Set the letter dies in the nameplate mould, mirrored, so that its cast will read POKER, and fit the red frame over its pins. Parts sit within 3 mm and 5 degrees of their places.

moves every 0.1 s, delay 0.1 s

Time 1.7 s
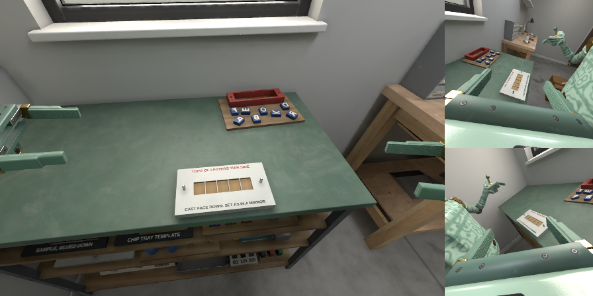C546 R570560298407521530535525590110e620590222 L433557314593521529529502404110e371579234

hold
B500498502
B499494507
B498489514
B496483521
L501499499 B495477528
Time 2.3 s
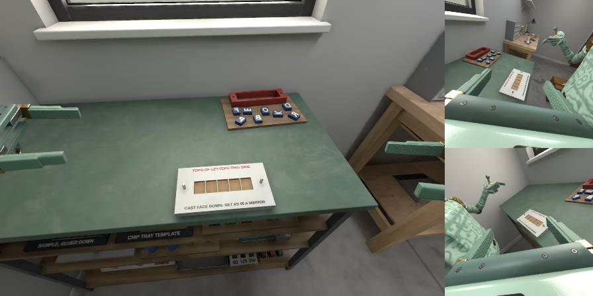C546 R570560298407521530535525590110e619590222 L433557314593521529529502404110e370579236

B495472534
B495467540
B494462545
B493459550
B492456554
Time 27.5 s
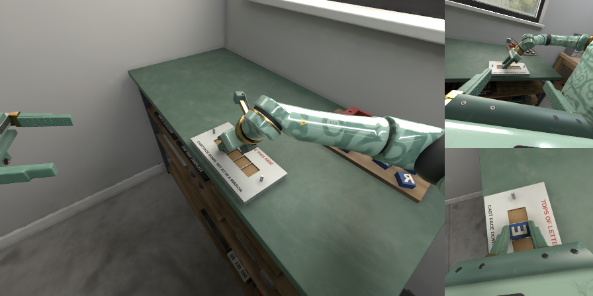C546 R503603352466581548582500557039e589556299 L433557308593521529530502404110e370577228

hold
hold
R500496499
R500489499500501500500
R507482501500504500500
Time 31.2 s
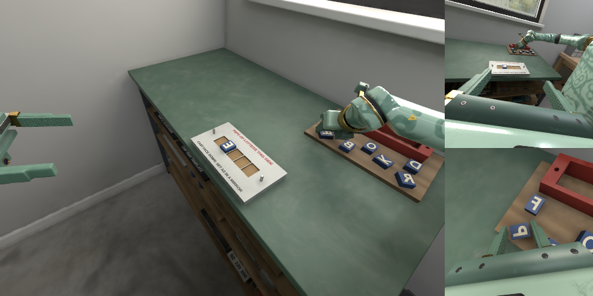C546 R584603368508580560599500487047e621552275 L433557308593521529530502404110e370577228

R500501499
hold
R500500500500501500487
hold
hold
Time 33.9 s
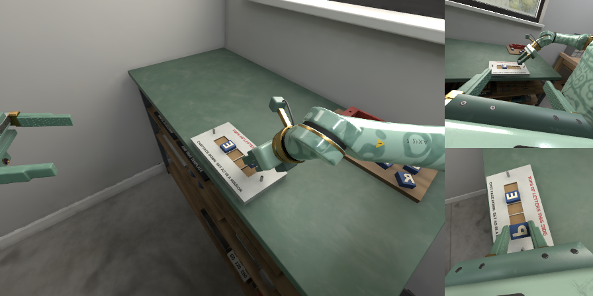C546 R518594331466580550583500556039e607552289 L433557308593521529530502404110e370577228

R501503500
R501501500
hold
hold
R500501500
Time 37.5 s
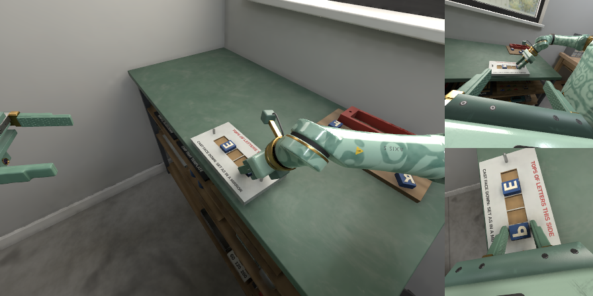C546 R517603332468583546582501557046e606555290 L433557308593521529530502404110e370577228

R501493499
R503486499
R514479502
R528475506500499500510
R542479509
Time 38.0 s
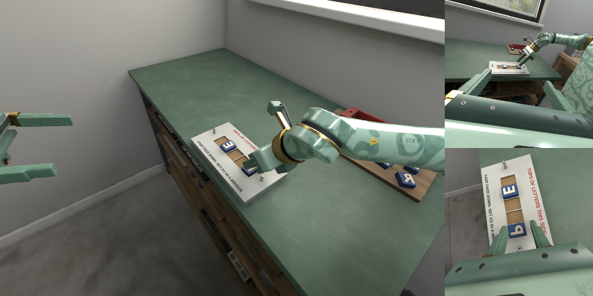C546 R521596332467583546582501557046e608552289 L433557308593521529530502404110e370577228

R551487510501499500500
R554494511
R554498512
R555499512500499500500
R555499512
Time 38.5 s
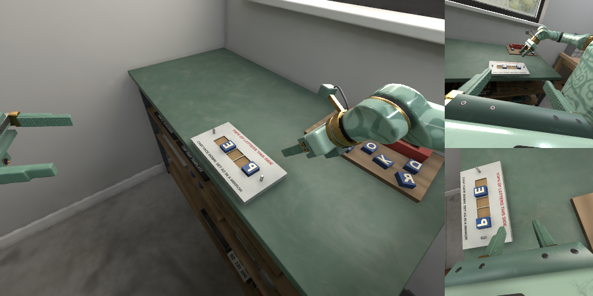C546 R549591338466582546581501559056e624548272 L433557308593521529530502404110e370577228

R555500511501499500500
R554500511
R555500512501499500500
R555500512
R555501512
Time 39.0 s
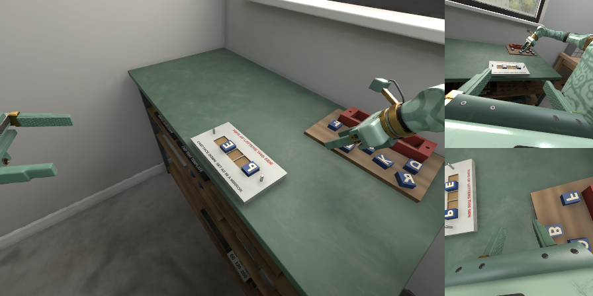C546 R578591344465581546580500560056e632546257 L433557308593521529530502404110e370577228

R554501512501499500500
R551502511
R547503509
R537505508
R526505506501500500500e499499504
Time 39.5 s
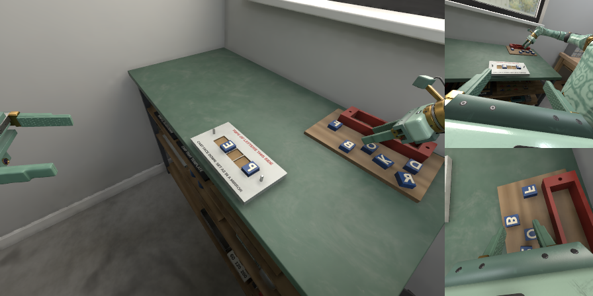C546 R605592350464581547579500561056e634545252 L433557308593521529530502404110e370577228

R514504503e500497501
R505503500
hold
R499501500
hold
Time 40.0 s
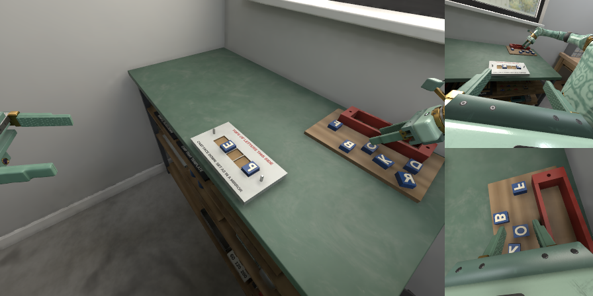C546 R611594351464580547579500561056e634545253 L433557308593521529530502404110e370577228

R500500500
hold
hold
R499506500500501500491
R498512501499503500500
R499515500
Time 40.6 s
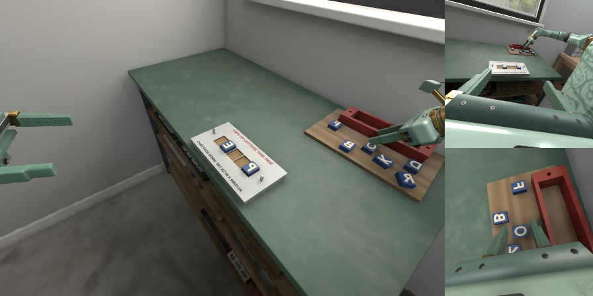C546 R610597352465581547580500560047e633545254 L433557308593521529530502404110e370577228

R500514500
R500512500
R500509499
R500505499
R500503499
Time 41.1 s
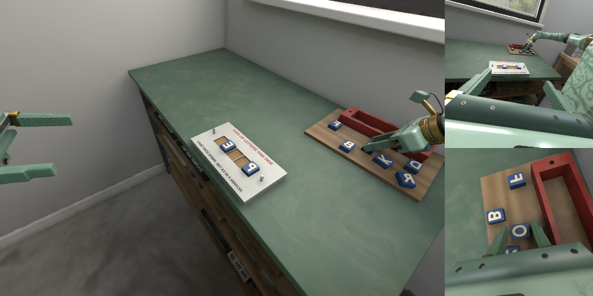C546 R610602352465581547581500559047e633547254 L433557308593521529530502404110e370577228

hold
hold
R500499500500500500487
hold
hold
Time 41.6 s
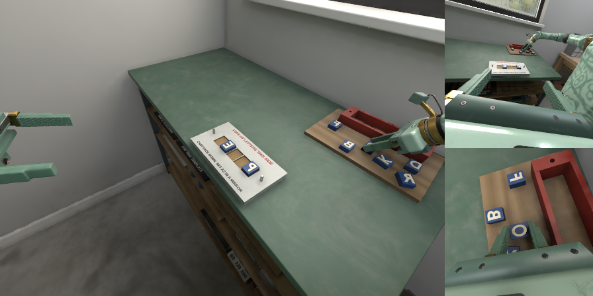C546 R610603352465581547581500559039e633547254 L433557308593521529530502404110e370577228

hold
R500498500
R500492500
R498484499
R490475498
R480471496
R465476494
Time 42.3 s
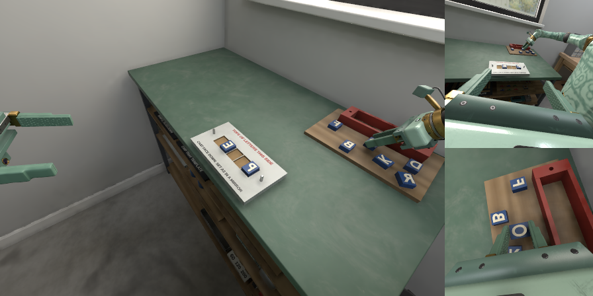C546 R608597351465581547581500559039e633545253 L433557308593521529530502404110e369577228

R453484493
R447491493501501500500
R446495492
R446498492500500501500
R445499492
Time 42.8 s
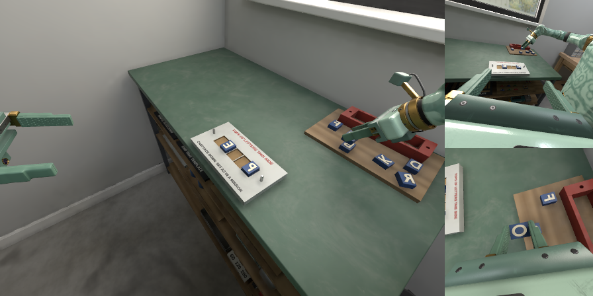C546 R585589348466581549582499558039e633544255 L433557308593521529530502404110e370577228

R446499492
R446499492e488501525
R447500492500501500500
R447499492
R446499492
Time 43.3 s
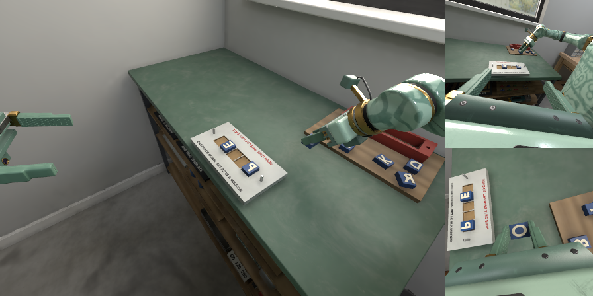C546 R553589344466581548582500557039e625547271 L433557308593521529530502404110e370577228

R446499492501500501500
R446501492
R447504492
R452507493e466503530
R458510493
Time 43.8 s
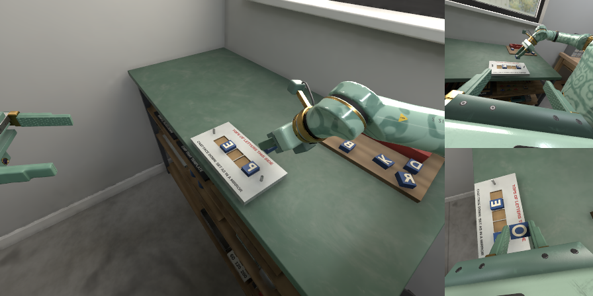C546 R524590340466580549582500557039e608549289 L433557308593521529530502404110e370577228

R471513495
R484514497
R494511498
R499506499
R500503500500501500500
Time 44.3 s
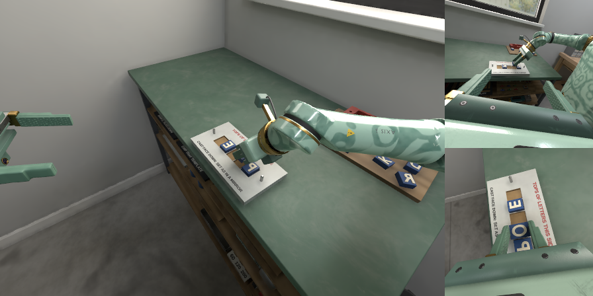C546 R513596338466580549582500557039e602552293 L433557308593521529530502404110e370577228

hold
hold
hold
R500501499
R499503499499500500500
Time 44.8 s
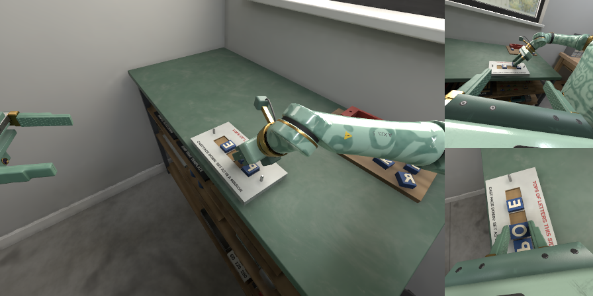C546 R513597338466580549582500557039e601553293 L433557308593521529530502404110e370577228

R499505500
R500505500
R500505499
R500505499
R500506500
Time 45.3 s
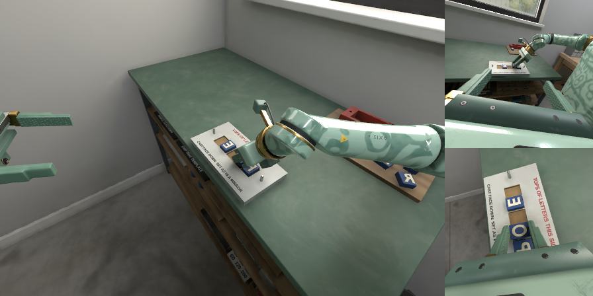C546 R513600338466581548582500557039e601554293 L433557308593521529530502404110e370577228

R500506500
R500505499
R500504500
R500502500
hold
hold
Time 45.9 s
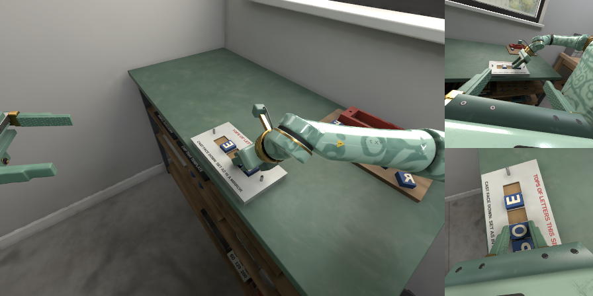C546 R513602338467581548583500556039e601556293 L433557308593521529530502404110e370577228

R500500500
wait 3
R500500500500500500510
R500500500500500500507
hold
hold
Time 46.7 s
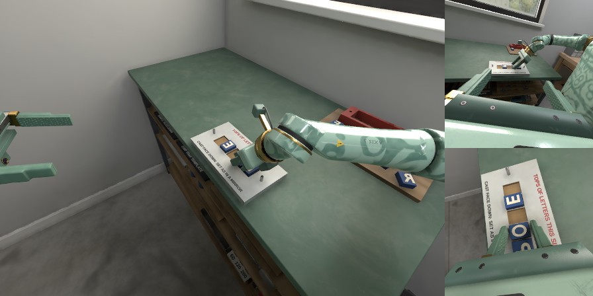C546 R512602338467581548583500556046e601556293 L433557308593521529530502404110e370577228

R500497499
R501490499500499500500
R505483499500498500500
R517476497500495500500
R531475494500492499510
